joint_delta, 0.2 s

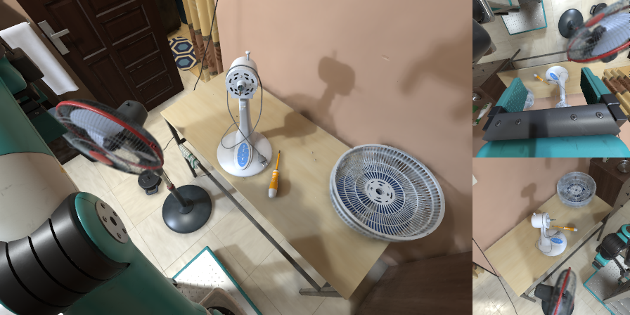R joints -84 22 45 0 113 84, 276 336 1322, 0 0 -100, 0 100 0, 94. Torso joints 645. Camera 359 -86 1589, 31 41 -86, 74 -67 -6

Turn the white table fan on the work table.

R500509475500516500500 T476
